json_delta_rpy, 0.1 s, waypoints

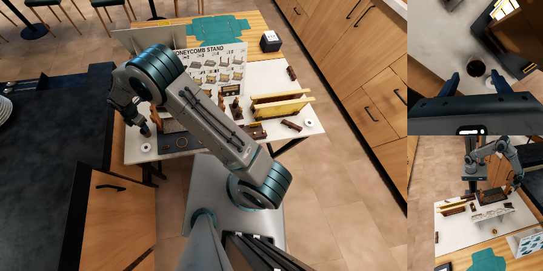R 301 532 893, -1 0 -100, -39 -92 0, 69. Base. Head 8 66. Camera -18 158 1598, 40 6 -91, 14 -99 0

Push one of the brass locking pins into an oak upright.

{"arm": {"position": {"x": -1.0, "y": -2.1, "z": -28.1}, "rotation": {"roll": -0.2, "pitch": -0.2, "yaw": 0.3}}, "base": {"forward": 0.1, "left": 0.0, "turn_left": 0.0}, "head": {"pan": -0.2, "tilt": -0.1}}
